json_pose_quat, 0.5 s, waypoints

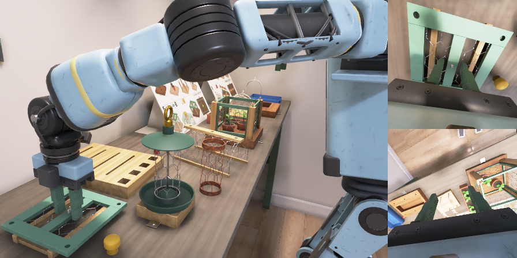R 330 -290 1122, 1 -1 -100, -1 100 -1, 66. L 455 605 873, 0 0 -100, -98 -20 0, 36. Base. Camera -22 870 1225, 52 -79 -32, -83 -56 4
{"right": {"position": [0.330, -0.290, 1.122], "rotation": [0.003, -0.006, 1.000, -0.003], "gripper": 0.066}, "left": {"position": [0.455, 0.605, 0.873], "rotation": [0.000, 0.775, -0.632, 0.001], "gripper": 0.036}, "base": [0.000, 0.000, 0.000]}

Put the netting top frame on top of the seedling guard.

{"left": {"position": [0.455, 0.605, 0.872], "gripper": 0.000}}
